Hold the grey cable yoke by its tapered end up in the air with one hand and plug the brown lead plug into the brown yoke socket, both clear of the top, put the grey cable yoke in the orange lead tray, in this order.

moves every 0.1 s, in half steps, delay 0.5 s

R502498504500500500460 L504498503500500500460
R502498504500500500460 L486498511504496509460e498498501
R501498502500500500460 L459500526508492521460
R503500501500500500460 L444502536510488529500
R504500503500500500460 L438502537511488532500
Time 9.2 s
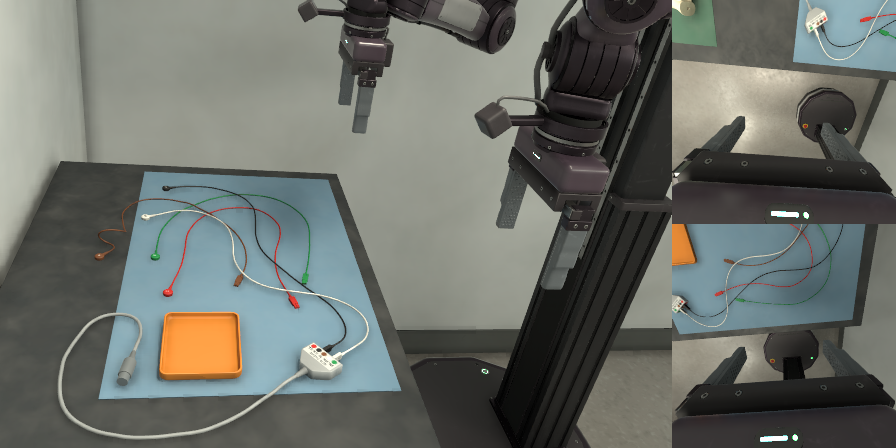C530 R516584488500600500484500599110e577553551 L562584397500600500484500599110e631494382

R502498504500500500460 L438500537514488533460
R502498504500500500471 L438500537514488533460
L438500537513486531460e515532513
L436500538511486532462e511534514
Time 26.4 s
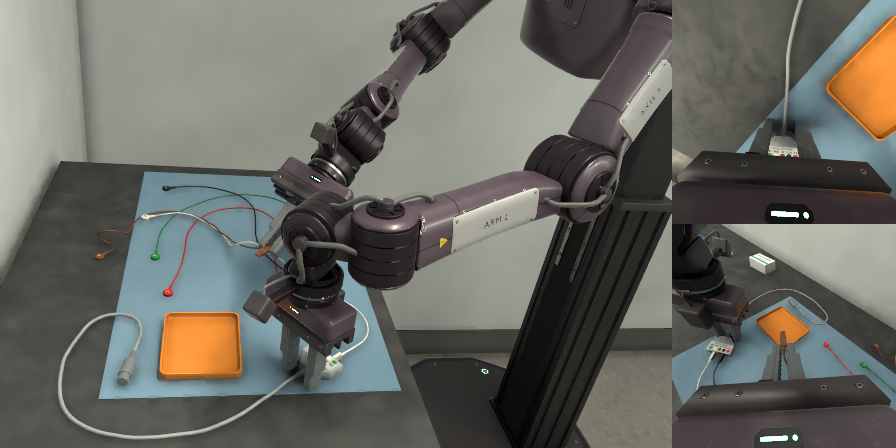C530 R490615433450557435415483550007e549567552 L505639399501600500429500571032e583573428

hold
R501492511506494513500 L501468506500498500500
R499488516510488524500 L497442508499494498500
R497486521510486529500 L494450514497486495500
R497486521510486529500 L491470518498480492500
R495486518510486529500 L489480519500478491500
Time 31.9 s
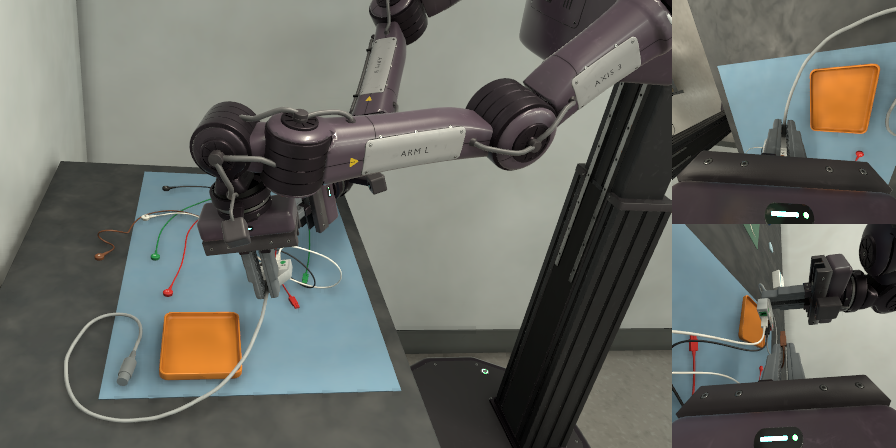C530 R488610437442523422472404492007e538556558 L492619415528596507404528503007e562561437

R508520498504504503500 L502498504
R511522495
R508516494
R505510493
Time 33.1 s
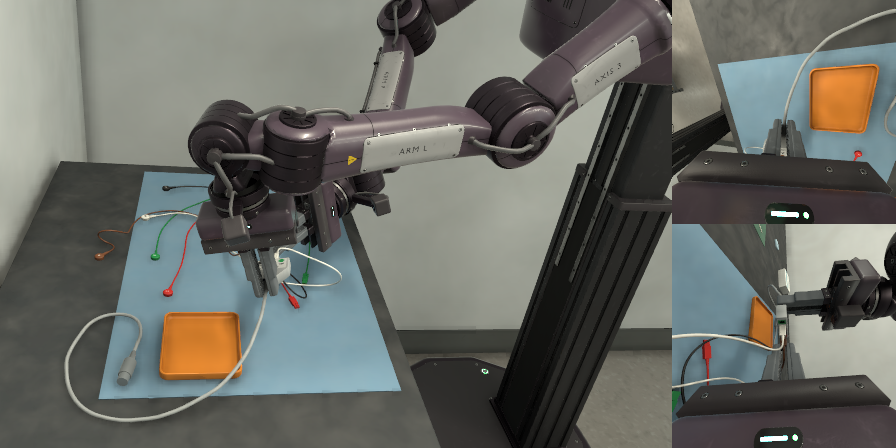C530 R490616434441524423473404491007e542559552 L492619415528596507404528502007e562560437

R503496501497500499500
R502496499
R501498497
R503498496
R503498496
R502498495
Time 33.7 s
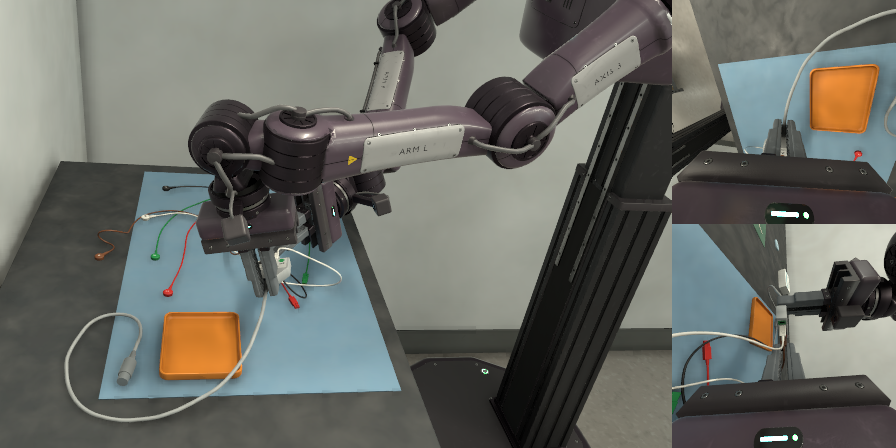C530 R490616434441524423473404491007e542559552 L492619415528596507404528502007e562560438

R503498492
R502498490
R504498489
hold
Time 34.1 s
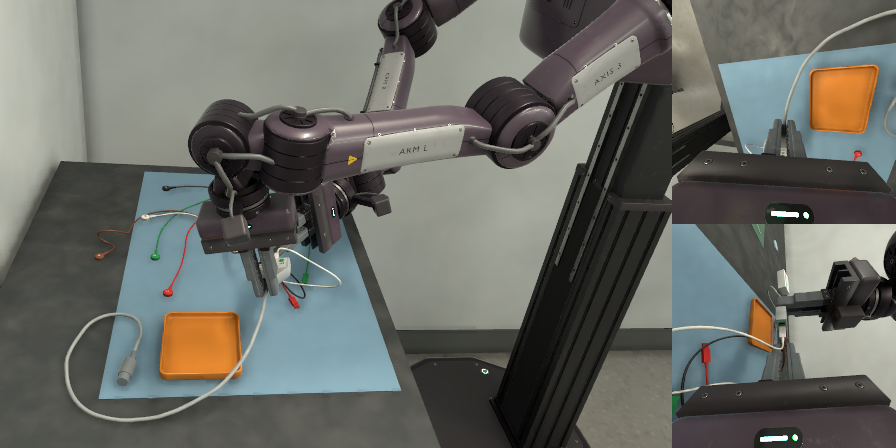C530 R490616434441524423473404492007e542560551 L492619415528596507404528502007e562560437

hold
hold
hold
R505498491 L502498513
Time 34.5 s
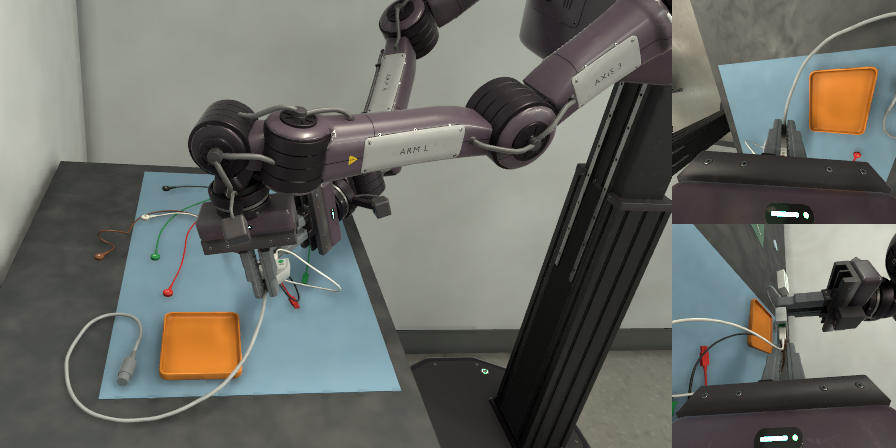C530 R490616433440524423473404492007e543560550 L492619414527596507404527502007e562560437

R504498489 L501498515
R505496488
R506496486 L502496517504502500500
R508496485 L502496519
R507496483 L502496521
R507498483 L501496520
R509496482 L500498522
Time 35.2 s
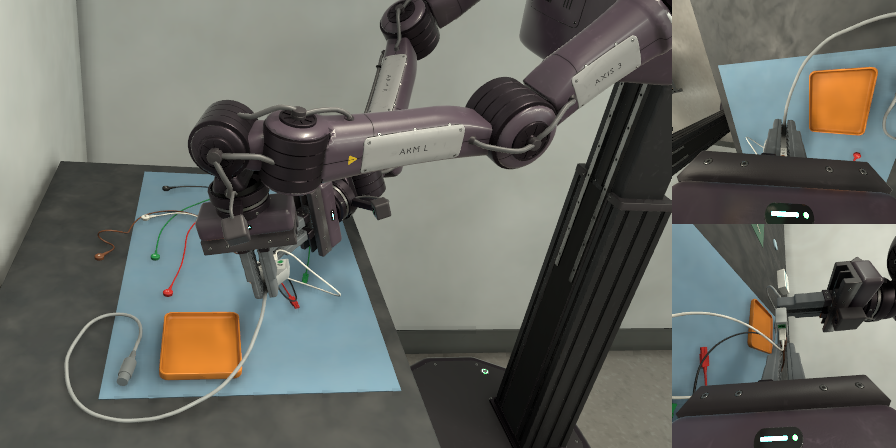C530 R489616432440524424473404492007e543560549 L492619414528596506404527501007e562560437

R509496482497494499500
L502496521504502500500
hold
R511494481
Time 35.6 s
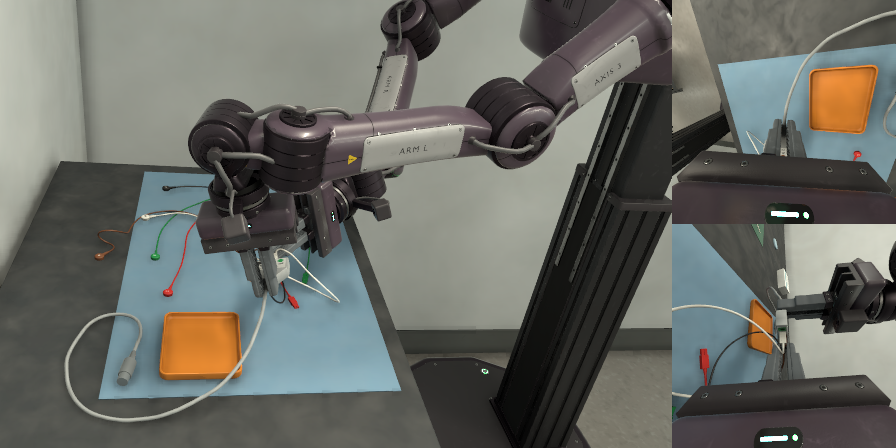C530 R489617432439524424473404492007e544560549 L492619415527596507404527502007e562561437

L501498520
R510494484500496500500 L500498518
R507494488500496500511 L501498515
L502496513503500501500
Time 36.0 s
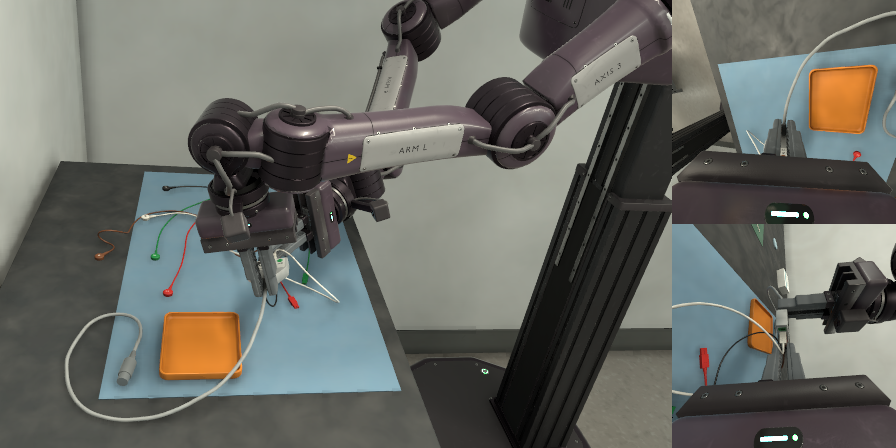C530 R489617432440523424472404492007e544560549 L492619415528596506404527501007e562561438

R506496490498498501515
L502498513
L502498513
L502496504500500500500
R501498506
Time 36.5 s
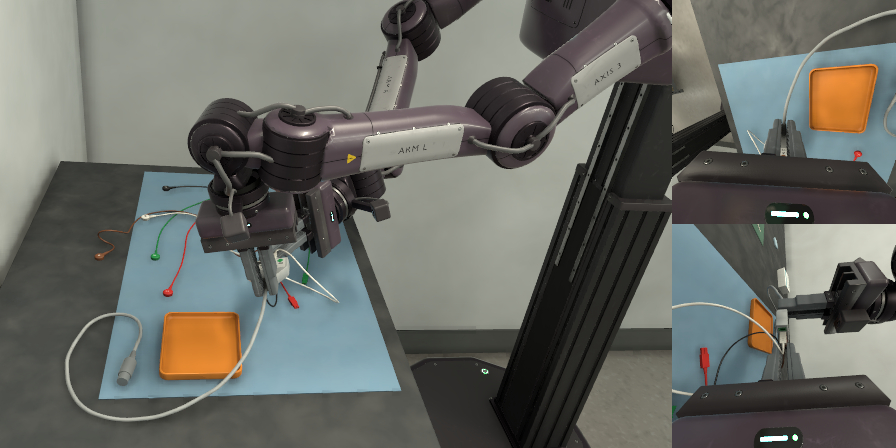C530 R489617432440524424472404492007e544560549 L492619415528596506404528502007e562560438

R503496516 L504496500
R510492529 L505496497
R517484554e478490555 L504496498498500501500
R526476576e473484578 L501498497
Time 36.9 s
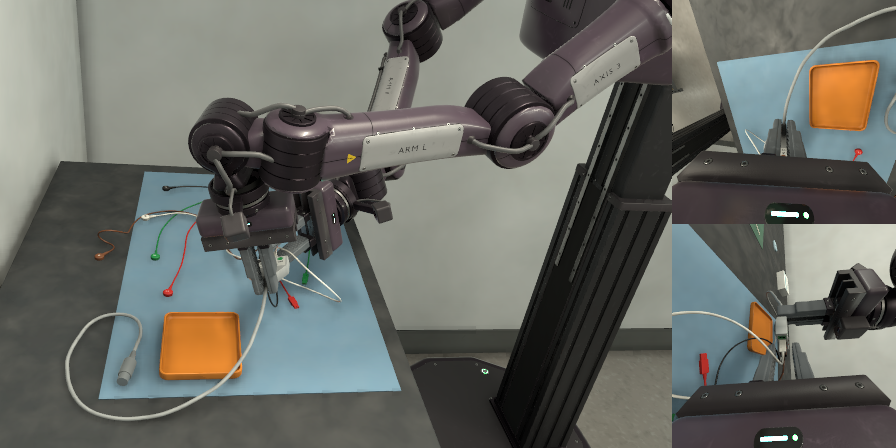C530 R490617430440523424473404492022e544560547 L492619416528596507404527502007e562561438

R530464581e475480586 L492504493496498506500
R533456573e479476579 L481512485497498512500
R529458559 L467522474496500520500e490476471
R522464545 L455530466494500525500e488470466
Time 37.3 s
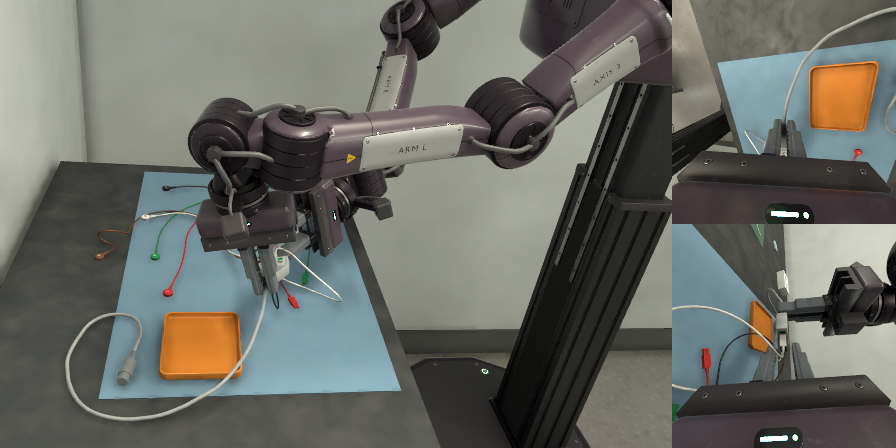C530 R491616433440523423473404492022e543560551 L492619415528596507404528502007e562561438

R513480523 L451538464493500528500e487470469
L451540464493500528500
R501498502 L461532470496500524500
L474524479495500518500
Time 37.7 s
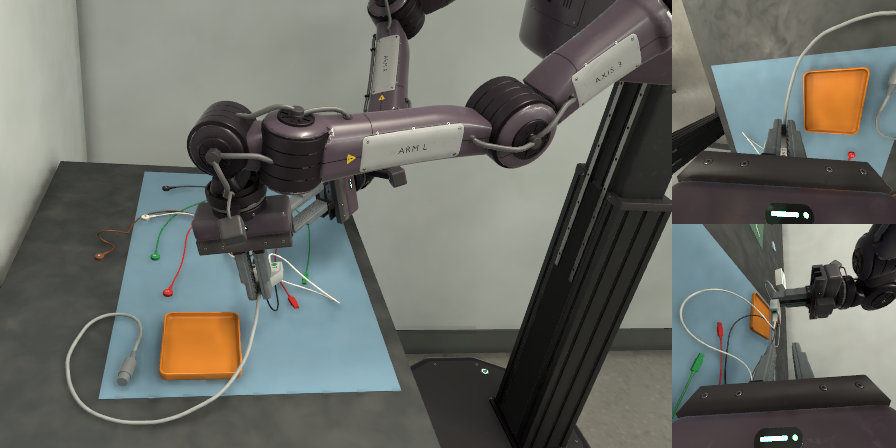C530 R497609449440524423473404492022e537556569 L489621413523597505403523501007e562560436

R504498503500502500500 L488510490496500511500
hold
L504496505
hold
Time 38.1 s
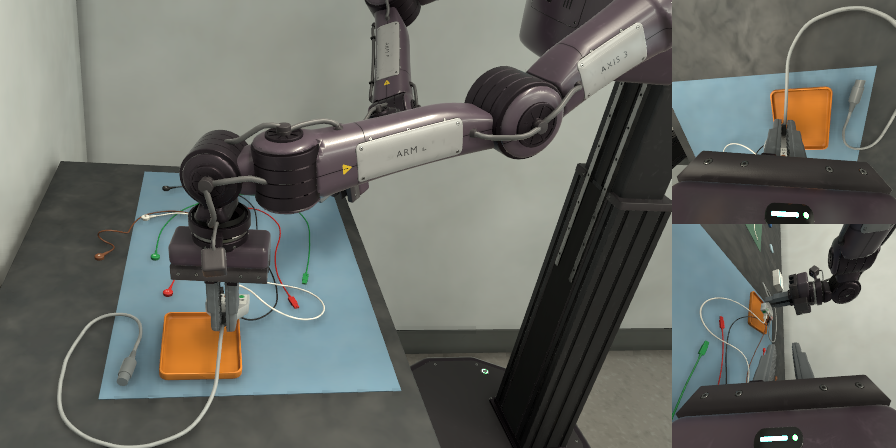C530 R499605455440523423473404492022e536553576 L478629405505600501400505500007e559554430

L504498505
L506506504
R502498504 L506516504
L506518504
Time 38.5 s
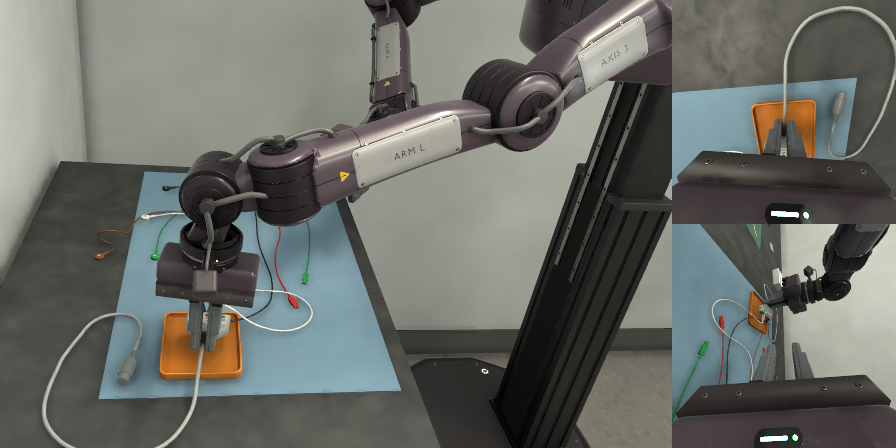C530 R499605455440524424473404492022e536553576 L474633402497600499400497500008e559552428

L506514504
L509508505
L509502505e489490505
Le491492504
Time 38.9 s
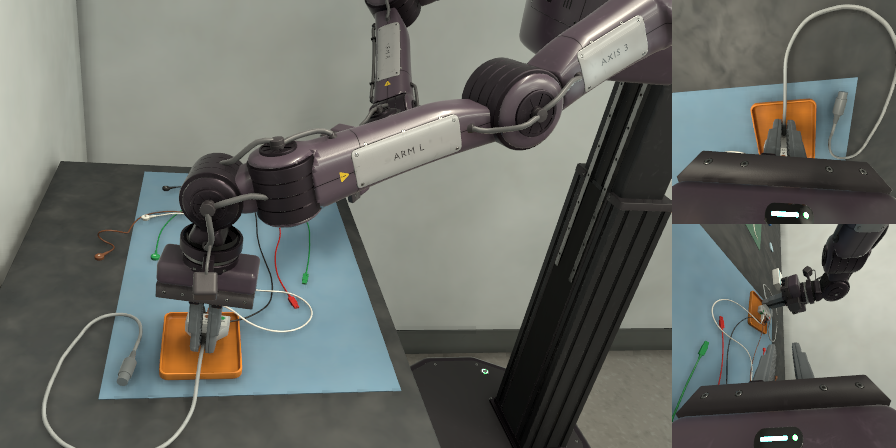C530 R499605455440524424473404492022e536553576 L474634402497600499400497500008e558551429

Le493494504
Le495496503
L506496504500500500500e495496504
hold
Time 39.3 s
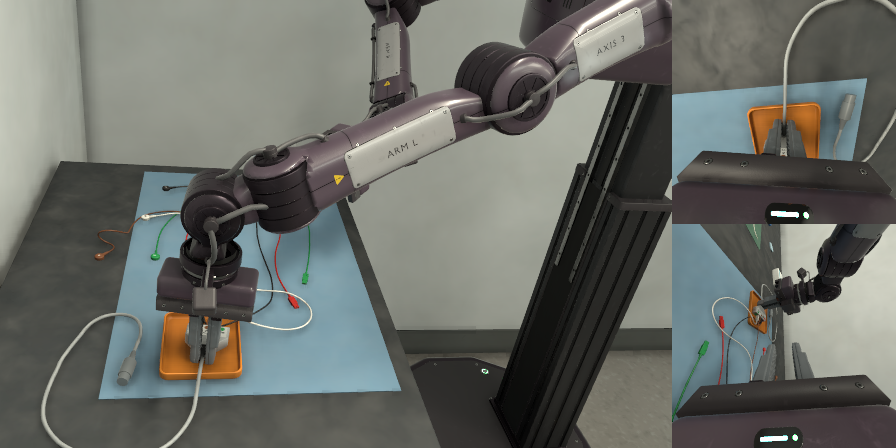C530 R499605455440524424473404492022e536553576 L474638402497600499400497500008e555547429

hold
L506496504498500501515
hold
L509496505
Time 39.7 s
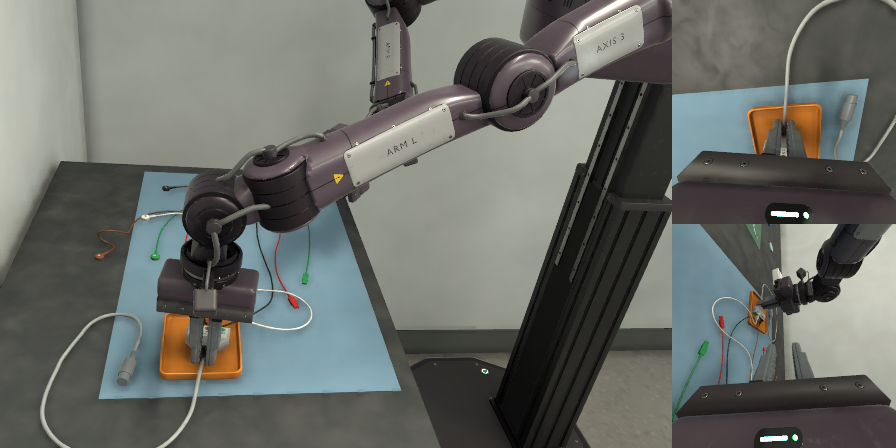C530 R499605455440524424473404492022e536553576 L474638402497600499400497500008e555546429

hold
hold
hold
L506492504
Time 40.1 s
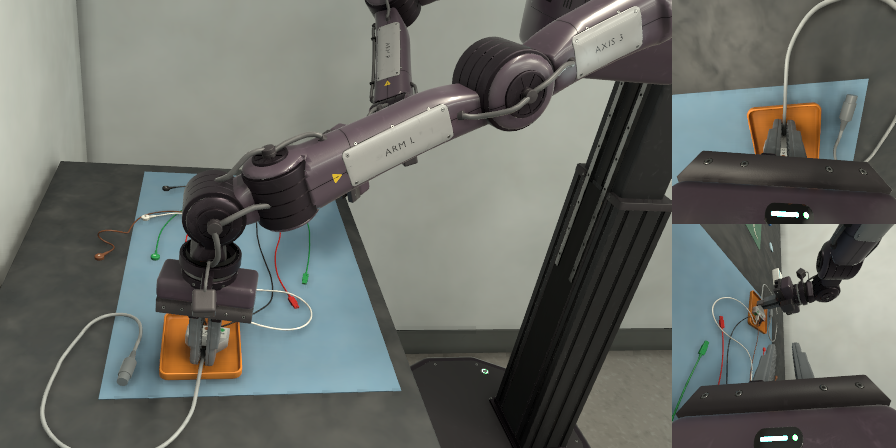C530 R499605455440524424473404492022e536553576 L474638402497600499400497500008e555546430

L506482504
L506466504e518532505
L509436505
L507410505
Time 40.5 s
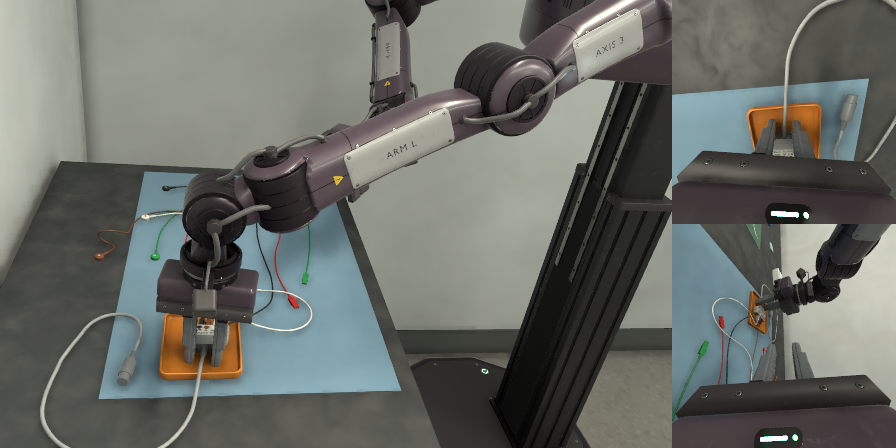C530 R499605455440524424473404492022e536553576 L474639402497600499400497500023e555548430

L504412505
L503432505
L502462504
hold
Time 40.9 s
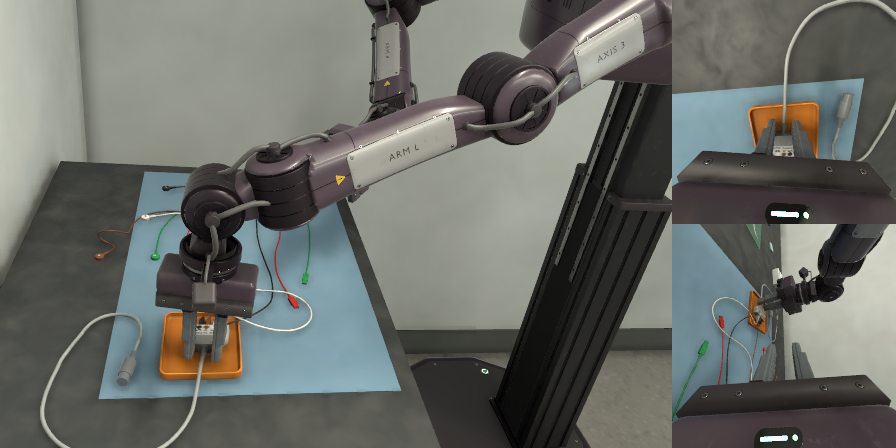C530 R499605455440524424473404492022e536553576 L474635402497600499400497500023e558552430

hold
hold
hold
hold
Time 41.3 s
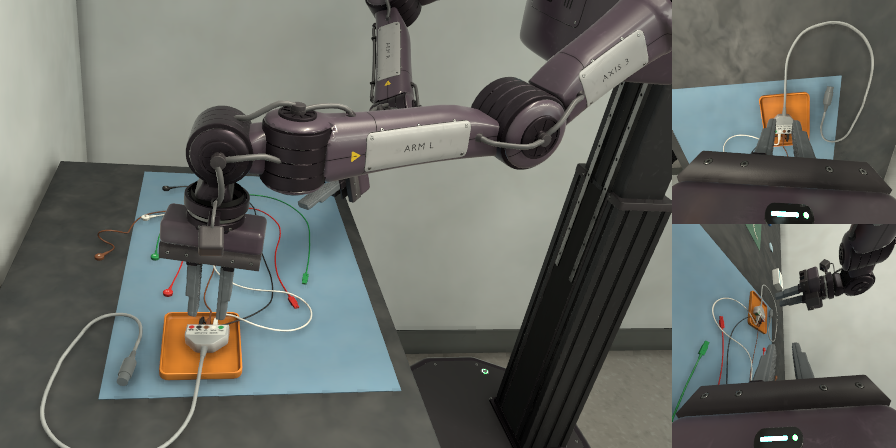C530 R500605455440524424473404492022e536553576 L475618402496600499400496500023e562558432

hold
L504496503
hold
hold
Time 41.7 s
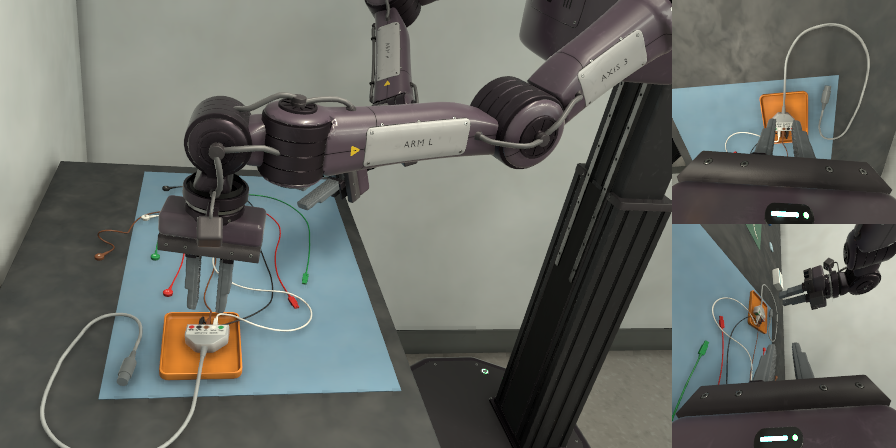C530 R499605455440524424473404492022e536553576 L475617402497600499400497500023e562558432

hold
hold
hold
hold
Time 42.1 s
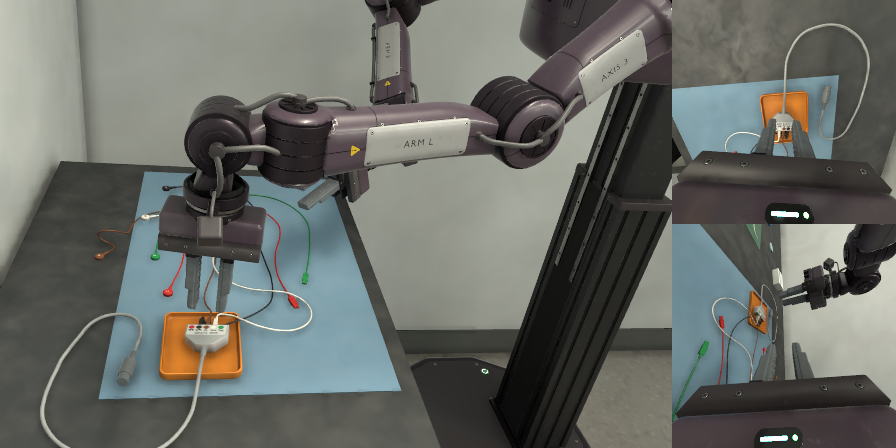C530 R499605455440524424473404492022e536553576 L475617402497600499400497500023e562558432

hold
hold
hold
hold
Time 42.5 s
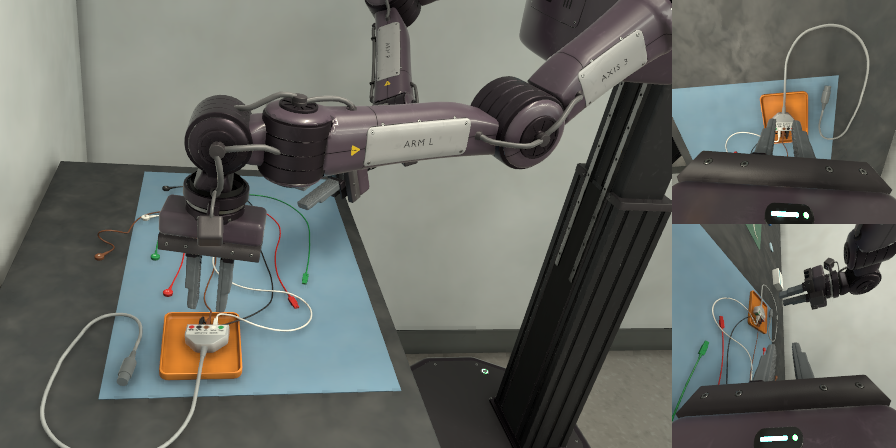C530 R499605455440524424473404492022e536553576 L475617402497600499400497500023e562558432

done
